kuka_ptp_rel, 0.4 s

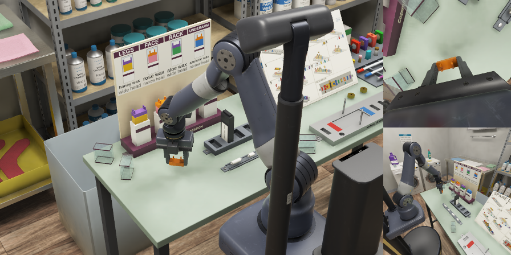R joints -19 35 101 -13 41 74, 464 106 61, 12 -11 -99, -71 -71 -1, 47. Torso joints 510. Base. Camera -764 875 1245, 67 -45 -59, -57 -82 -2

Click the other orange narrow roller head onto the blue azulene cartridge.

PTP_REL {A1 11.81, A2 -2.42, A3 -5.70, A4 4.23, A5 4.72, A6 -26.82}
GRIP(39.1)
